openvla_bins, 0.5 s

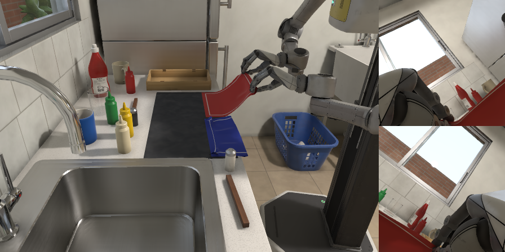R 240 -235 1250, -75 58 32, -66 -67 -35, 0, tips 18 44 133, 24 56 135, 6 55 134, -11 52 132. L 240 -141 1074, -76 43 49, 59 78 22, 0, tips 17 -42 136, 25 -55 136, 6 -53 136, -11 -51 131. Base. Camera 1400, 0 -88 -47

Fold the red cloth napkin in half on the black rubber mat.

106 122 125 128 153 82 0 128 128 128 128 127 128 128 127 128 128 128 128 107 123 123 113 154 80 0 128 128 128 128 128 128 128 128 128 128 128 128 128 128 128
